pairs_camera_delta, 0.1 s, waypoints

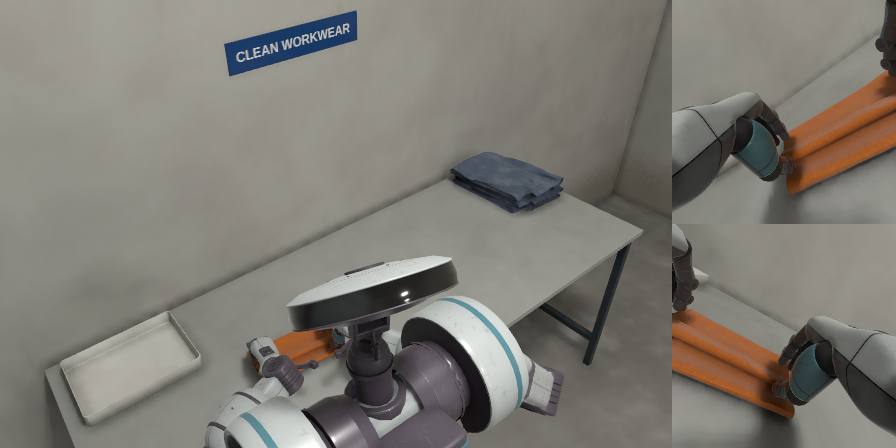R -19 350 1782, -22 55 81, -45 -79 42, 32, tips 22 31 153, 30 83 155, 6 83 154. L -219 423 1699, -20 55 81, 50 77 -40, 33, tips 22 -32 153, 30 -84 155, 6 -85 155. Base. Camera 2176, -4 -81 -58

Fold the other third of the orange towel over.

R: position x=+1 y=+0 z=-3 rotation rx=-0.1 ry=+0.1 rz=-0.2 grip=+15 thumb thumb_x=+0 thumb_y=-7 thumb_z=+0 index index_x=+0 index_y=+8 index_z=-1 middle middle_x=+0 middle_y=+9 middle_z=+0 | L: position x=+2 y=-2 z=-3 rotation rx=-0.2 ry=+0.2 rz=-0.2 grip=+14 thumb thumb_x=+0 thumb_y=+8 thumb_z=+0 index index_x=+0 index_y=-7 index_z=-1 middle middle_x=+0 middle_y=-6 middle_z=+0 | base forward=+0 left=+0 turn_left=+0.0
